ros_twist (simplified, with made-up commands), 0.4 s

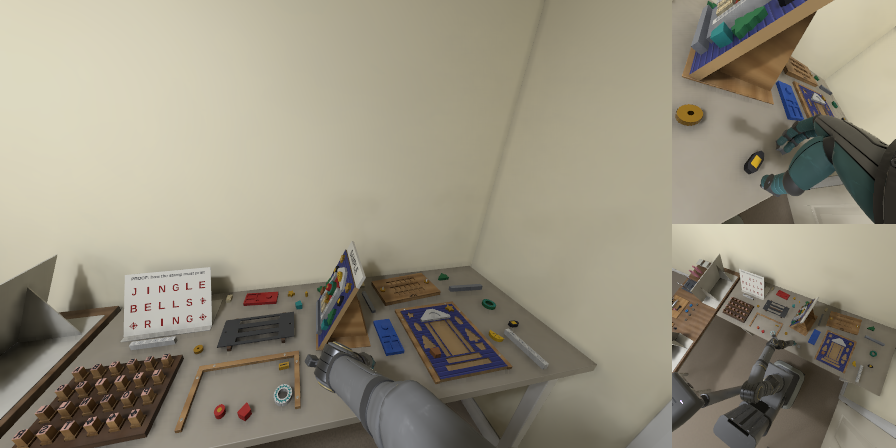R 374 25 56, 0 0 -100, 65 -76 0, 43, tips 12 11 104, 20 67 105, 5 67 105. Base. Camera 30 143 635, 91 -15 -39, -17 -99 0

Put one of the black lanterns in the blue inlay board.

twist: {linear: {x: 0.020, y: 0.016, z: -0.073}, angular: {x: 0.00, y: 0.00, z: 0.00}}
gripper: {position: 0.043}
thumb: {thumb_x: 0.000, thumb_y: 0.000, thumb_z: 0.000}
index: {index_x: 0.000, index_y: 0.000, index_z: 0.000}
middle: {middle_x: 0.000, middle_y: 0.000, middle_z: 0.000}
cmd_vel: {linear: {x: 0.000, y: 0.000}, angular: {z: 0.000}}
